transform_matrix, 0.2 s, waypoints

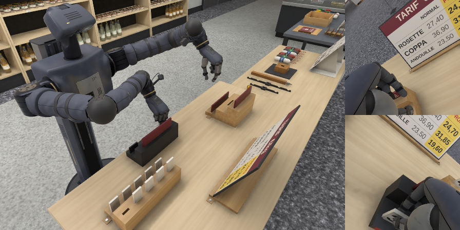R 409 131 74, -3 0 -100, 99 -15 -3, 0, tips 15 37 125, 16 57 127, 6 44 66, -10 42 59, -22 40 54. L 558 301 271, 0 0 -100, -100 0 0, 8, tips 15 -31 125, 16 -63 126, 7 -44 74, -10 -40 66, -21 -39 59. Camera 924 -545 758, -44 66 -61, 83 55 0
right matrix: 0.151 0.988 -0.026 0.409 0.988 -0.151 0.005 0.131 0.001 -0.026 -1.000 0.074; gripper: 0.000; thumb: 0.015 0.037 0.125; index: 0.016 0.057 0.127; middle: 0.006 0.044 0.066; ring: -0.010 0.042 0.059; little: -0.022 0.040 0.054
left matrix: -0.003 -1.000 0.002 0.558 -1.000 0.003 -0.001 0.301 0.001 -0.002 -1.000 0.271; gripper: 0.008; thumb: 0.015 -0.031 0.125; index: 0.016 -0.063 0.126; middle: 0.007 -0.044 0.074; ring: -0.010 -0.040 0.066; little: -0.021 -0.039 0.059

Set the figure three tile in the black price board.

right matrix: 0.150 0.988 -0.024 0.409 0.989 -0.150 0.006 0.131 0.002 -0.024 -1.000 0.074; gripper: 0.004; thumb: 0.015 0.033 0.124; index: 0.015 0.061 0.126; ring: -0.010 0.041 0.059; little: -0.021 0.040 0.053
left thumb: 0.015 -0.030 0.125; index: 0.015 -0.063 0.126; middle: 0.007 -0.044 0.073; ring: -0.010 -0.040 0.065
